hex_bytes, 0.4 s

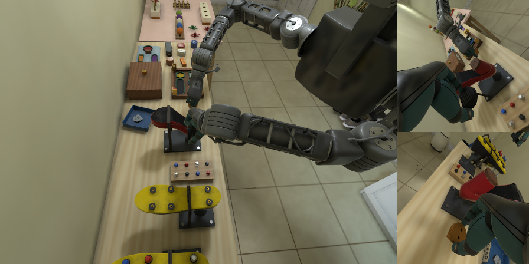R 14 697 695, -20 98 9, -10 7 -99, 25, tips 15 17 125, 14 71 126, 6 43 68, -10 42 60. L 6 530 389, -39 92 -3, 8 0 -100, 24, tips 16 -20 124, 15 -72 125, 6 -45 62, -11 -43 55. Base. Camera 804, 5 80 60, 100 -6 0

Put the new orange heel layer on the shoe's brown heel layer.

7B589C6517088584A9E5A800800800800800800800800800800800800800800800800800800E9E800800800800800800800800800800800800800800800
